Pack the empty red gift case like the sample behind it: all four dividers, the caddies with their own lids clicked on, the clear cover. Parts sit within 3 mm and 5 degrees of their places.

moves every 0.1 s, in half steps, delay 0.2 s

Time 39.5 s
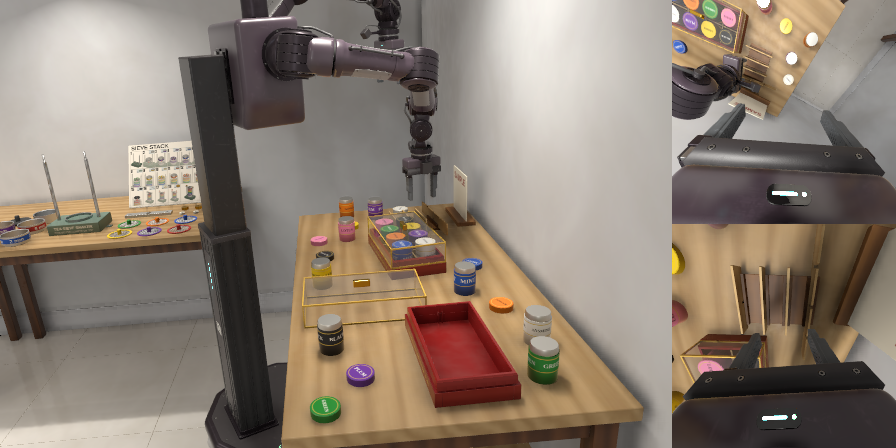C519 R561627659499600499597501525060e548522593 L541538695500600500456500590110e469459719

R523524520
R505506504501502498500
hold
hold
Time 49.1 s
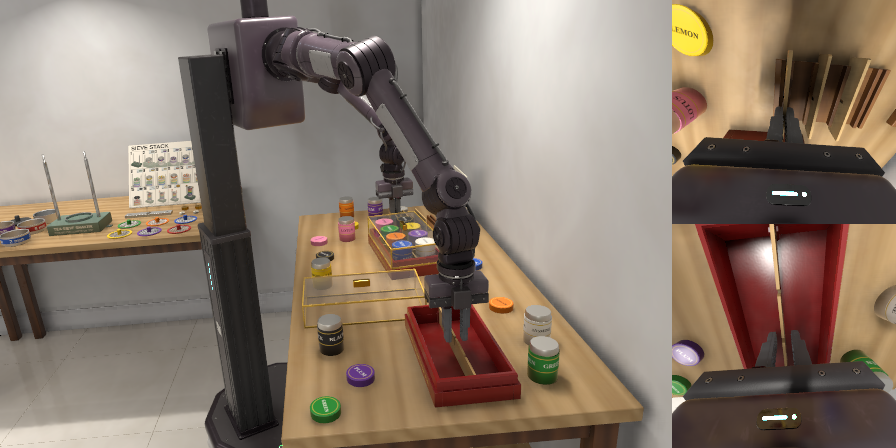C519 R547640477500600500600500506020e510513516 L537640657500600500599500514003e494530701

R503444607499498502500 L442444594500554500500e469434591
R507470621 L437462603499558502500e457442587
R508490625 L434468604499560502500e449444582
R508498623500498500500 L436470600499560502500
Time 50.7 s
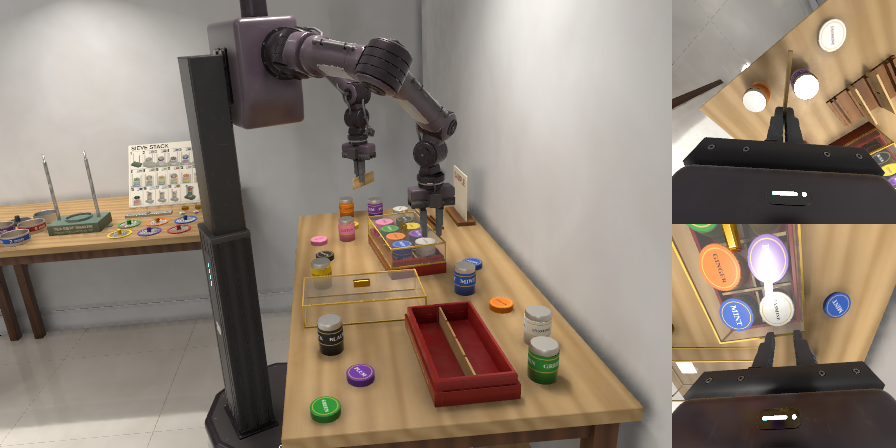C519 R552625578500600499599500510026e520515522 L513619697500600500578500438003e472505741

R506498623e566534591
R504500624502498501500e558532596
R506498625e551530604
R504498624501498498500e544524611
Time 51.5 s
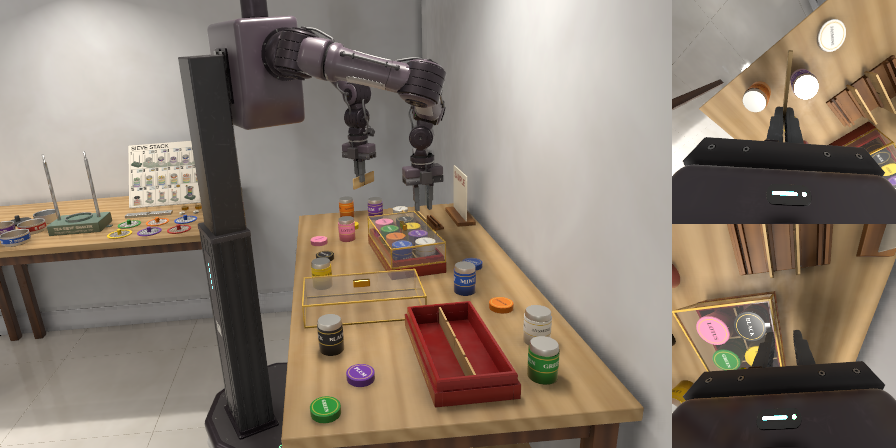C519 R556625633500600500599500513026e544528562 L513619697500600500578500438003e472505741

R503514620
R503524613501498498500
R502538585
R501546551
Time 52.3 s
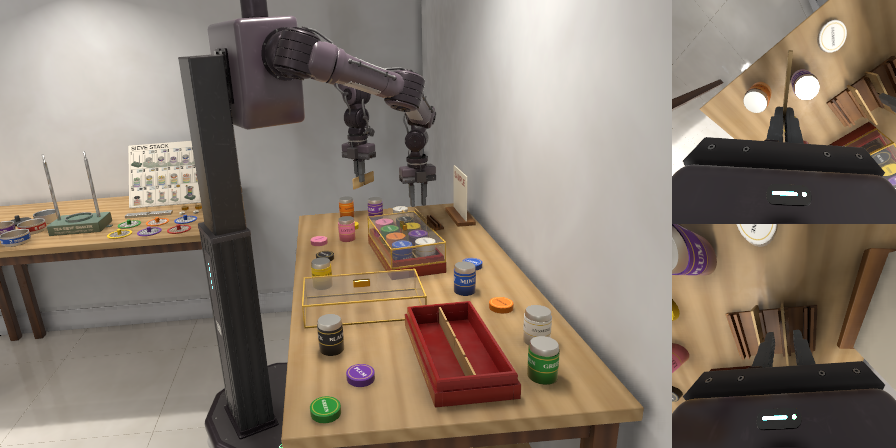C519 R558636671500600499599500514026e540536605 L512619697500600499578500438003e472505741

hold
R499498497500498500500
R499508497
R498528495
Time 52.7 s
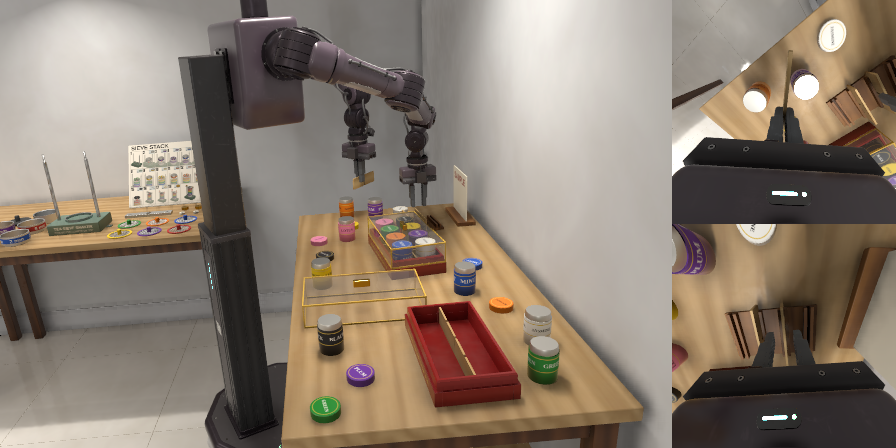C519 R558636671500600500599500515026e540536605 L513619697500600500578500438003e472505741

R498542495
R499542496
R499530497500500500474
hold
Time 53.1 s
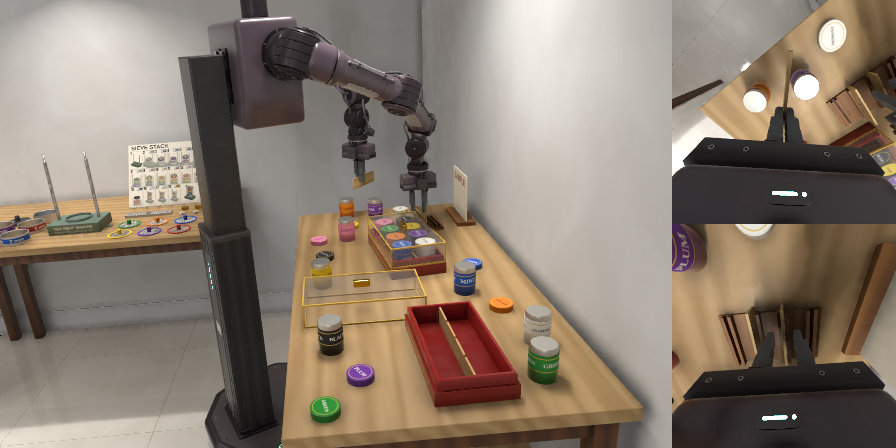C519 R558642670500600499599500515026e538538607 L513619697500600500578500438003e472505741

R497500497
hold
hold
hold
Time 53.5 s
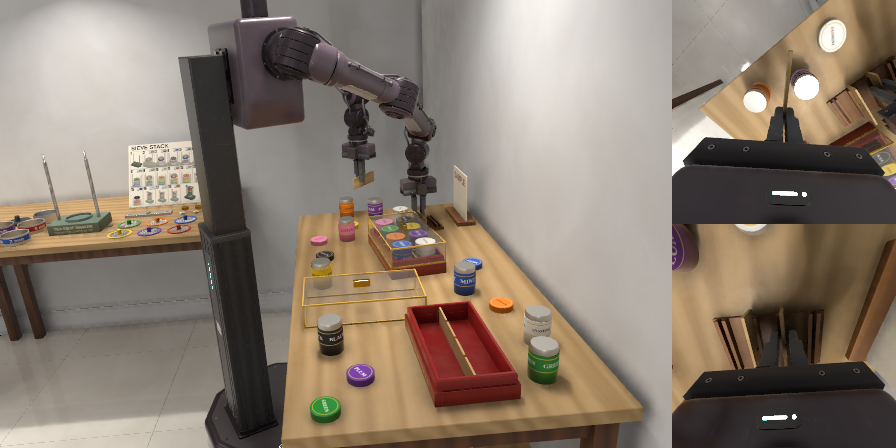C519 R558645670500600499599500515007e537540609 L513619697500600499578500438003e472505741

R499484497500502500500 L506498496
R499458497500504500500e513478492 L517498487
R505432493501514498500e524466479 L526498479
R513414481500530500500 L527500478
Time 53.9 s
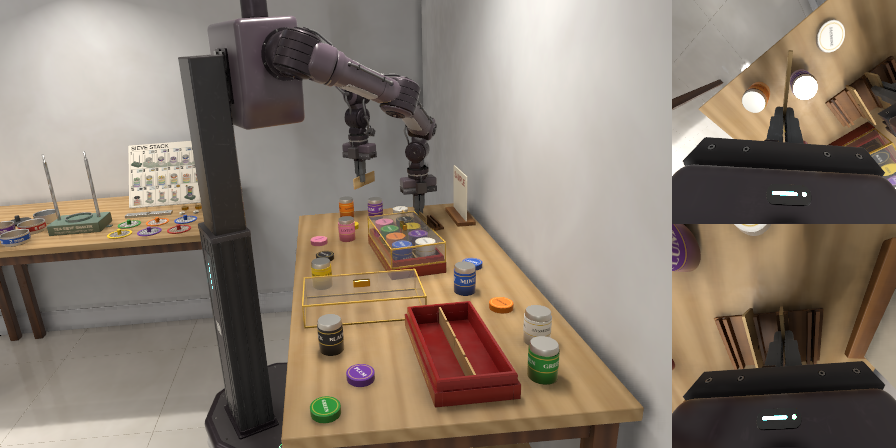C519 R558643670500600499599500514003e537540608 L514619697500600499578500438003e472505741

R514416477502538501500 L519500483
R513434481500534500500 L507498492
R506458487499524502500e508478494
R501480496
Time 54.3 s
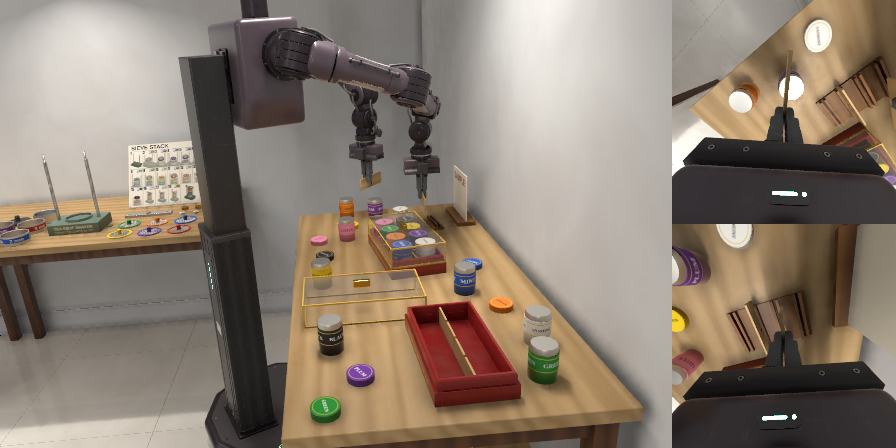C519 R561626667501600500600500492003e543533600 L519619693500600500578500438003e477506737

R498494499500502500500
R496500499
hold
hold
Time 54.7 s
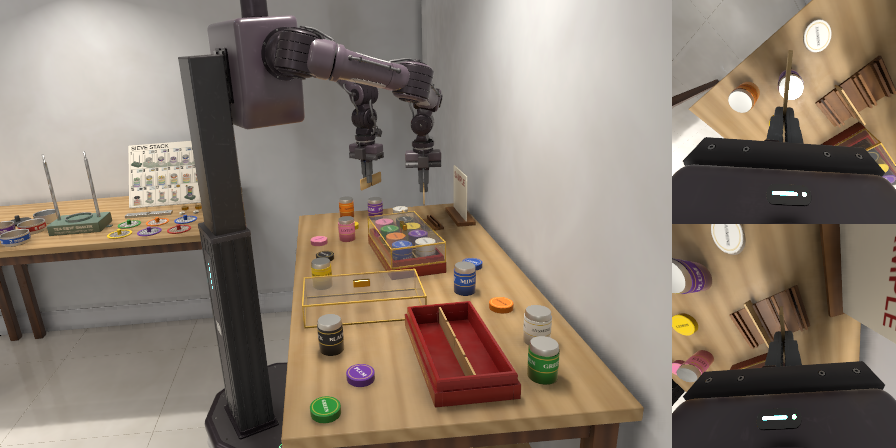C519 R562622666500600500599500485003e545530598 L519619693500600499578500438003e477506737

hold
R498500495 L499498497
R498500493
hold
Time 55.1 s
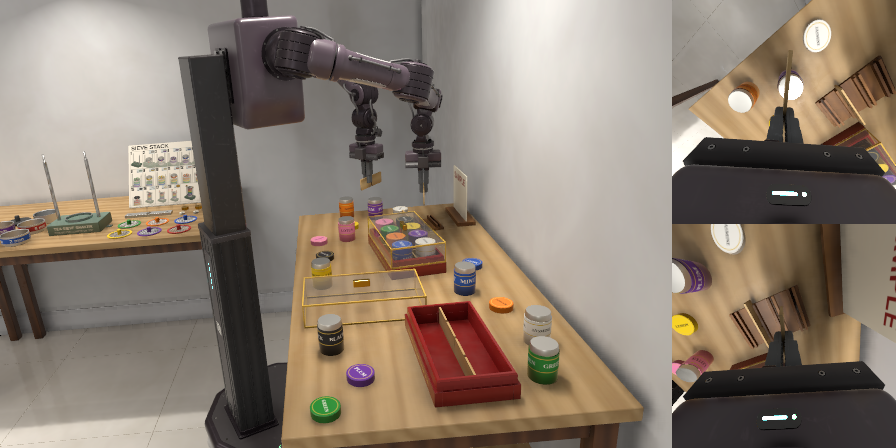C519 R562622666500600500599500485003e545530598 L519619693500600500578500438003e477506737

hold
hold
B498497496
B495487486
L498496495 B489475472
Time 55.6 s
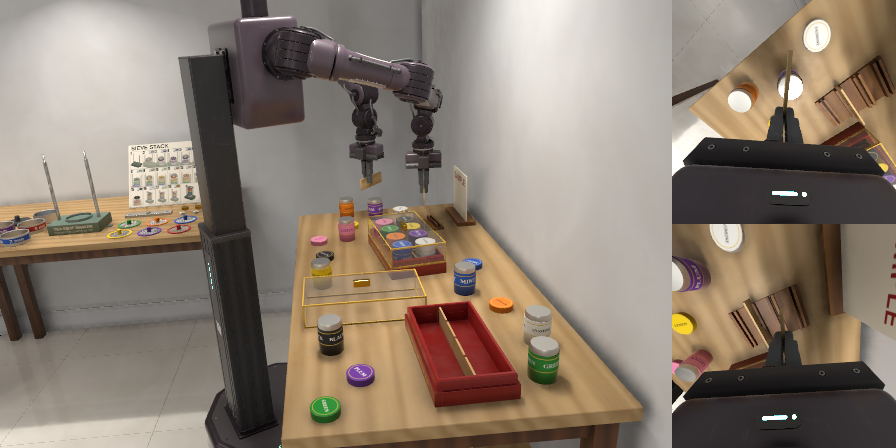C519 R562623665500600500599500485003e545530597 L519619693500600500578500438003e477506737

B484464459
B479455448
B476448441
L497498497 B474446438
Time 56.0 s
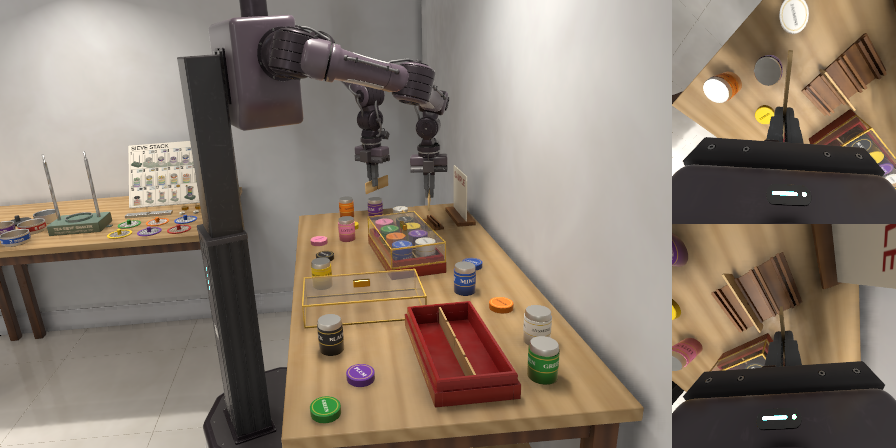C519 R565623646500600499597500477003e543530578 L524619677500600499573499432003e486506723

B474446438
B476449441
B478454446
B482462455
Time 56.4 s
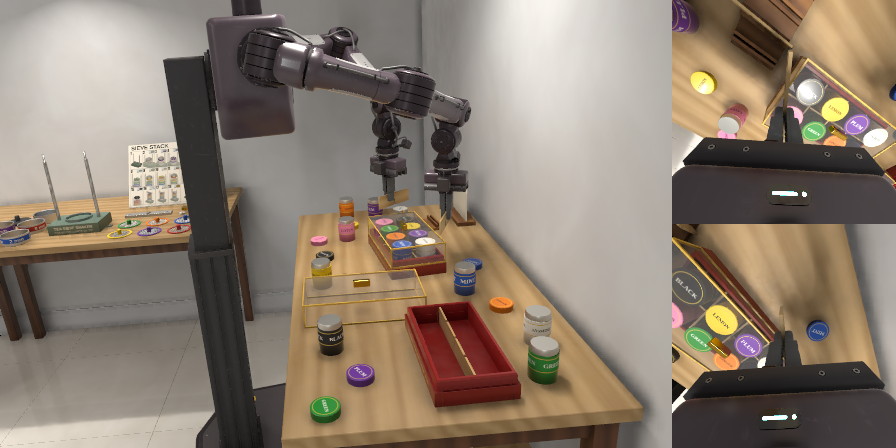C519 R566623593500600500591500459003e531530532 L532619631500600500559500419003e503506686

B487471467
B493483480
B498493491
B503492491
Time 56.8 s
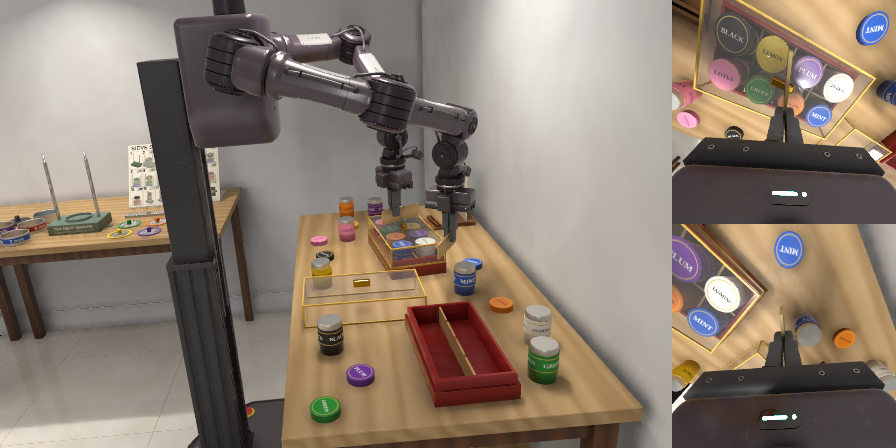C519 R560623555500600501585500447003e518530501 L531618598500600500547500412003e510506656

R499500506498500500500 B506482480
R499500492 B509469465
B512458453
B514449444
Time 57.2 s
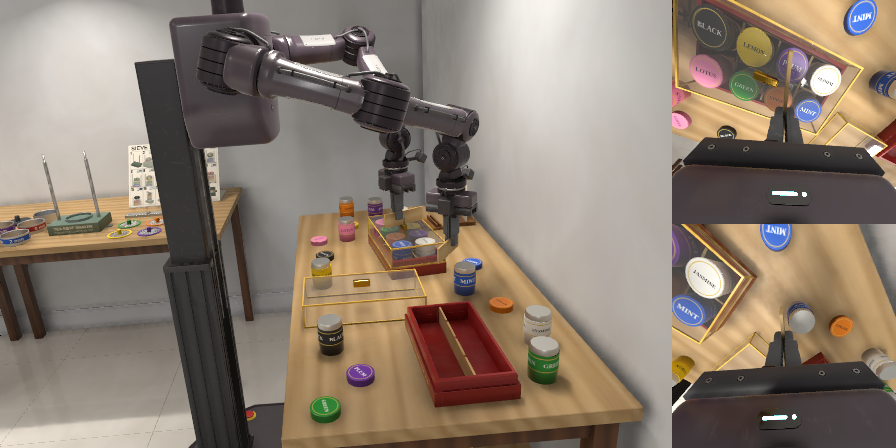C519 R560622548500600499583499444003e515530493 L533619592500600498544499410003e515506647

B514444438
B514443437
B514445439
B513450443
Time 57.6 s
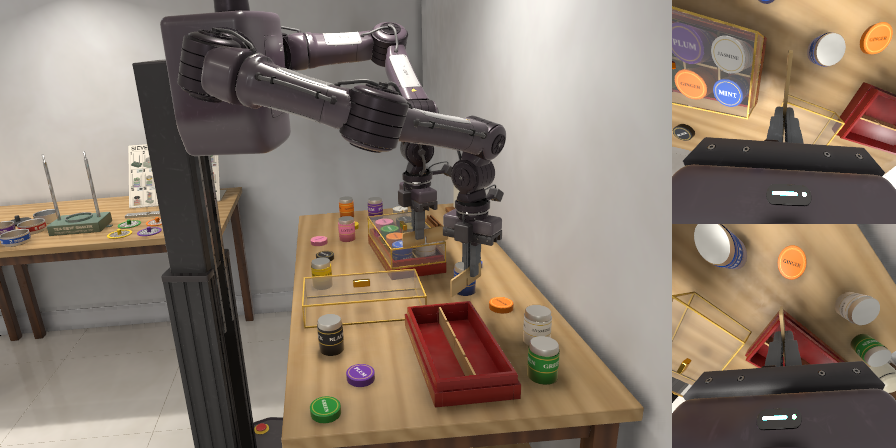C519 R561623501499600500572500430003e507530457 L542619549500600500528500404003e533506609

B512456449
B510465459
B507475471
B504487485
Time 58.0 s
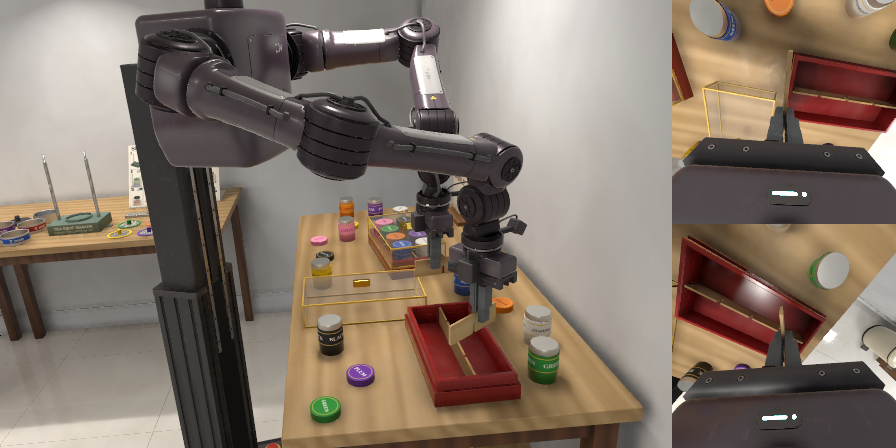C519 R553623457500600500559500419003e493530422 L542619507500600500511500401003e544506568

hold
hold
hold
hold
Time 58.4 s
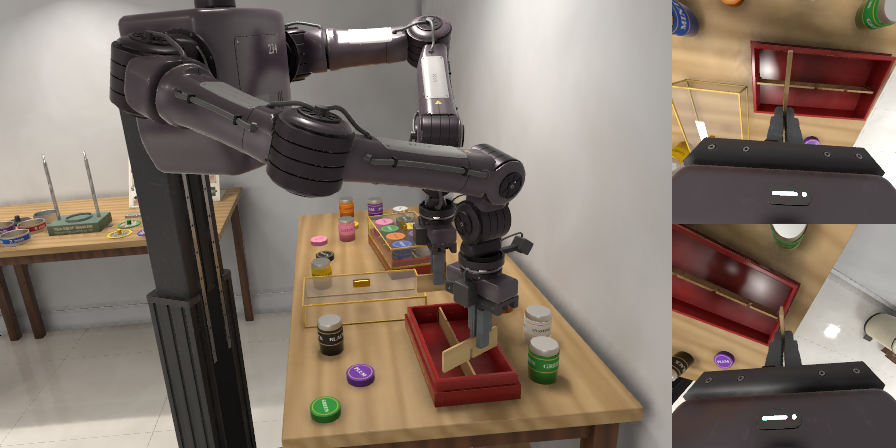C519 R548623443500600500554500416003e487530412 L541619493500600500505500400003e547506555

hold
hold
hold
hold
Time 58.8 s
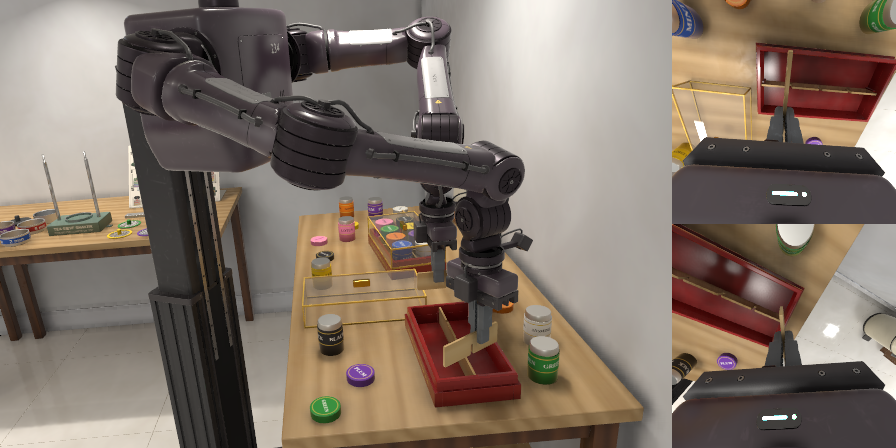C519 R549623444500600500554500416003e487530412 L541619495500600499505500400003e547506555

hold
hold
L496516498500500496500
L497532495500500491500
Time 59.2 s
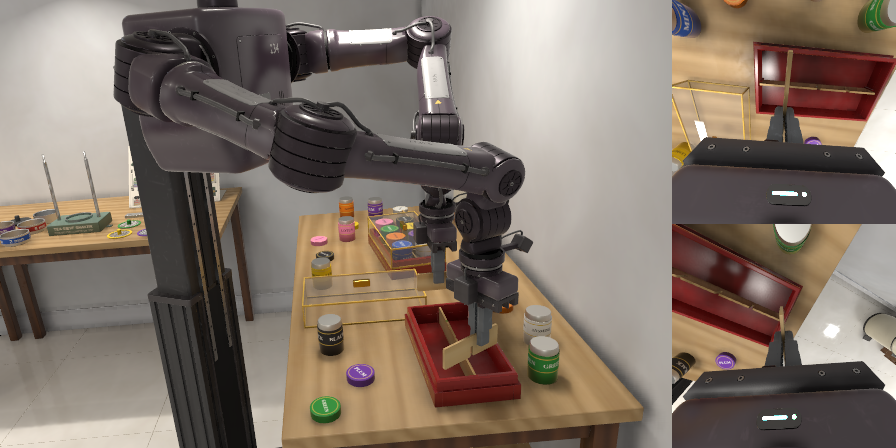C519 R549623444500600500554500416003e487530412 L541619494500600500505500400003e547506555

L497538495501500490500
L497538495501500490500
L497538495500500488500
L498536497500498488500
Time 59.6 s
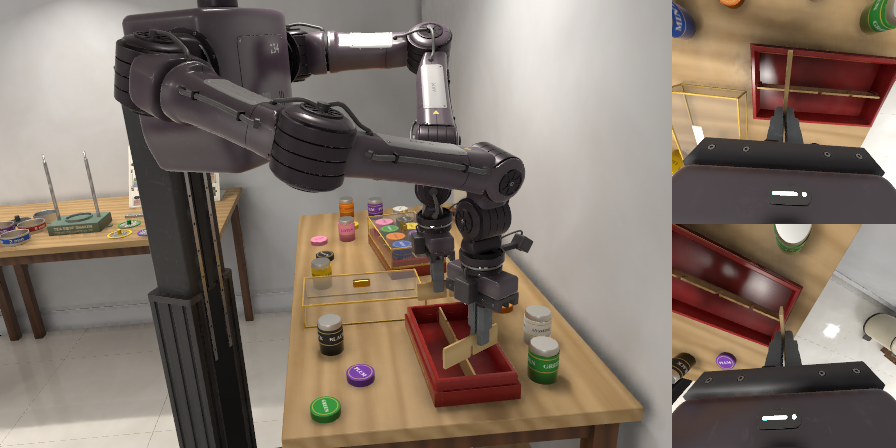C519 R549623444500600500554500416003e487530412 L541624493505600500505500400003e546510552

L497532499
L497526499
L493516499
L491506500
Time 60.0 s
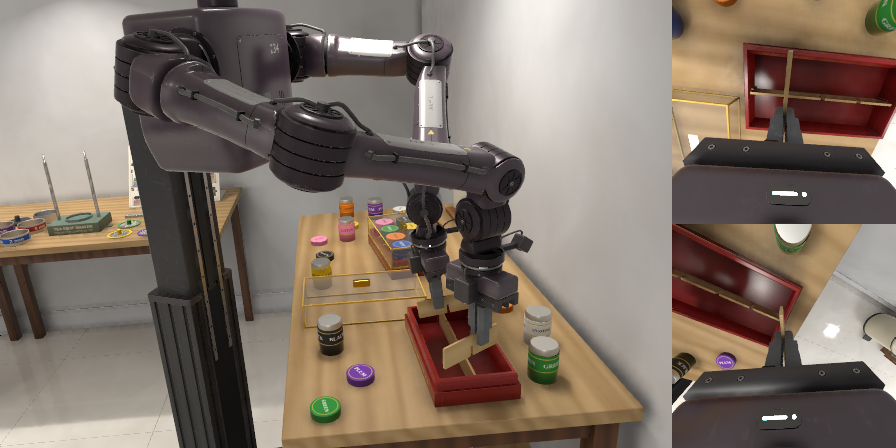C519 R549623444500600500554500416003e487530412 L541633492511599501506500400003e546515547

L489504501
L489506501
L493510499500500504500
L493514499500502512500
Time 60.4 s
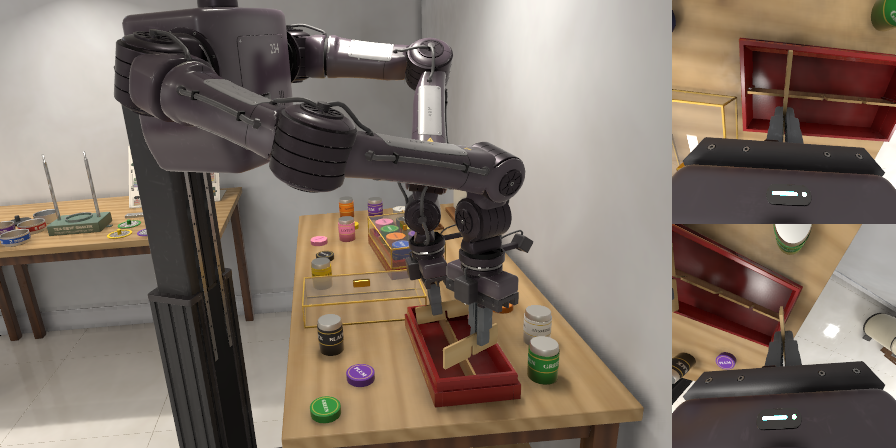C519 R549623444500600500554500416003e487530412 L540635492511599501506500400003e545517547

L496516500499502514500e498524513
L498520501499500514500e496532514
L499524503499500510500e496526505
L499526503498500505500e495518496
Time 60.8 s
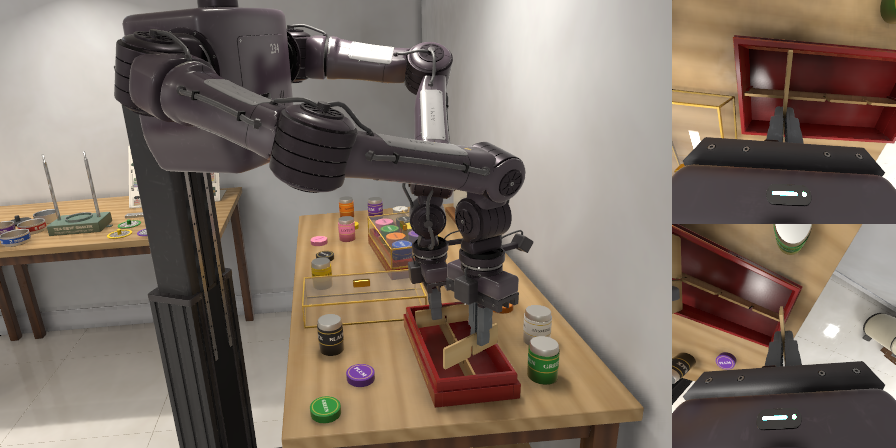C519 R549623444500600500554500416003e487530412 L540638492505600500505500400003e545520548

L498524501
L498520501
L498510501
L498502501
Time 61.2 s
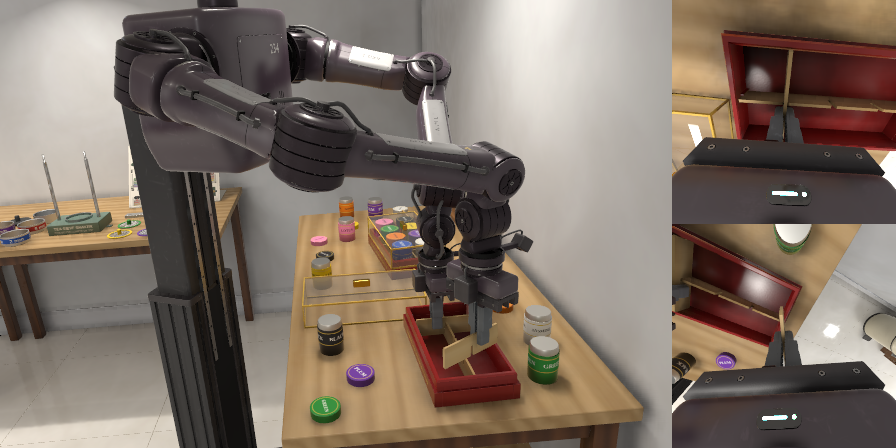C519 R549623444500600500554500416003e487530412 L540644492500600500505500400003e544525548

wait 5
L501500502
hold
hold
L498500501500500500517
hold
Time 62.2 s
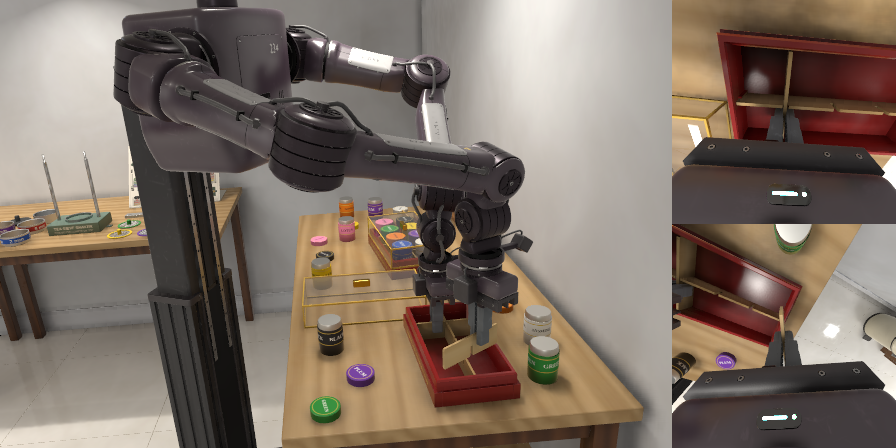C519 R549623444500600500554500416003e487530412 L540645492500600500505500400003e544526548

hold
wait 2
L498500501
R498498504500502500500 L498492501
R500504521500518500500 L498462501
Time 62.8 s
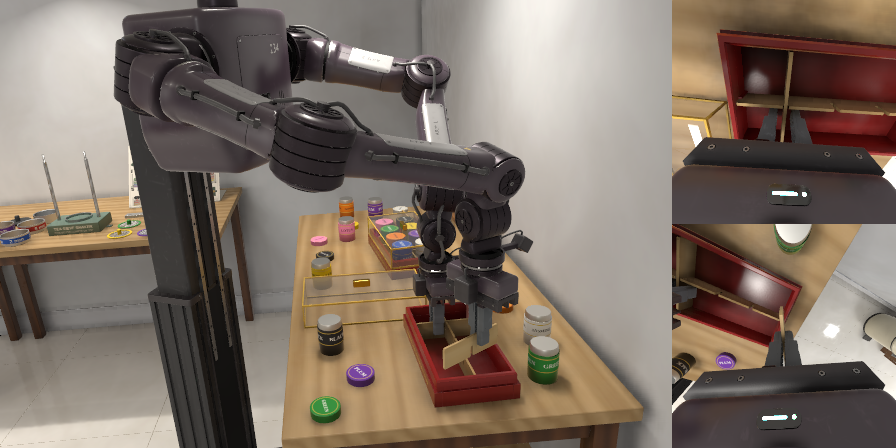C519 R549623444500600500554500416003e487530412 L540646492500600500505500400020e544526548

R504510539500534500500 L498430505500498500506
R506514559499548498500 L500410528500492500500
R507514565499554498500 L501408555500486500500
R506512559500548500500 L504428585500478500500e503450590
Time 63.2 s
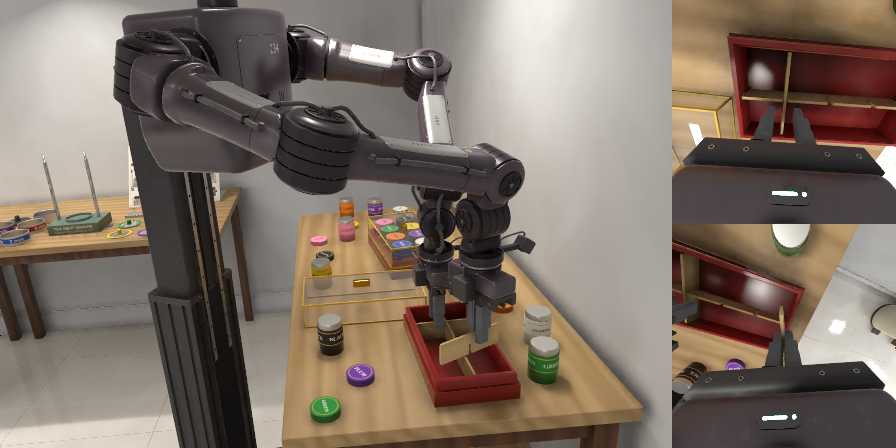C519 R550624448499600500542500409003e488532415 L540638492500600500506500400026e545521550

R504510544500536500500 L504452608500470500500
R501504522500520500500 L504474617501466502500
L505488619503466501500
R496498498 L502496618502466499500e455504615
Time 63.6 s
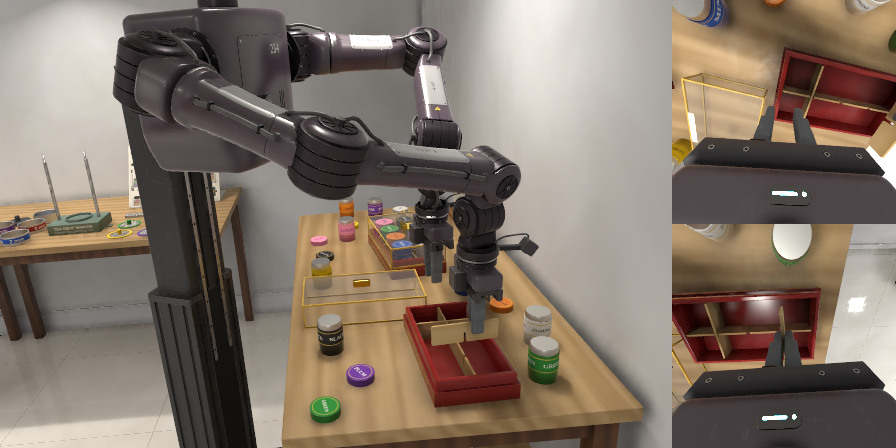C519 R552627460500600500508500400003e491536424 L541622510500600499522499402026e545510571

L502500618500464500500e440510617
L503500620501466502500
L504498622500466500500e420504598
L506498621502466499500e415504589
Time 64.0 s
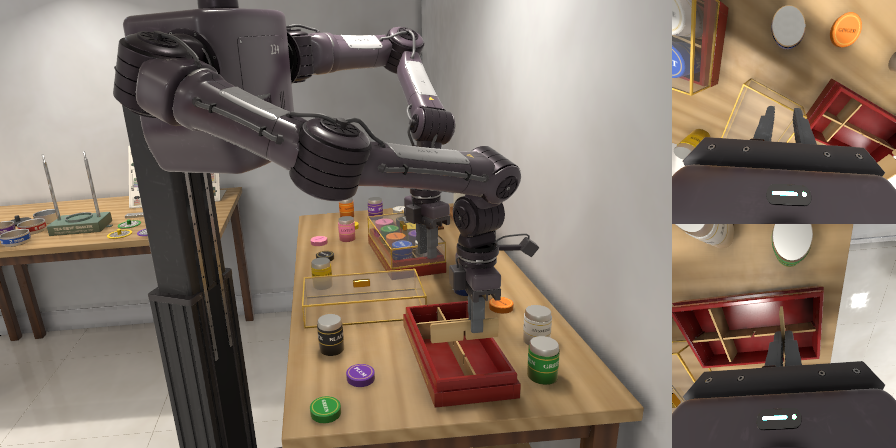C519 R552627461499600500505500400003e492537425 L543621536500600499547499412026e535510598

L504500622502466499500
L505500619500464500500
L505498619500464500500
L505498619500466500500
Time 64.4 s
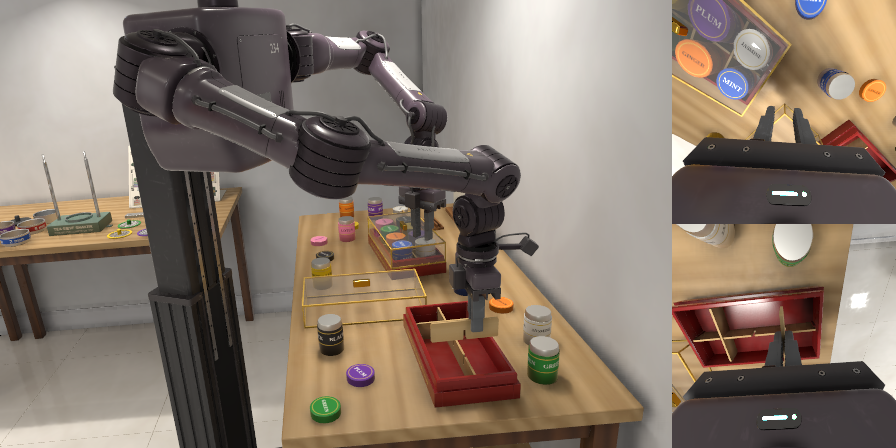C519 R552627461499600500506500400003e492536425 L544621563500600500568500427026e515510619

L505500619502466499500
L505498619502466499500
L505498619500466500500e451500514
L505498619500466500500e464506509
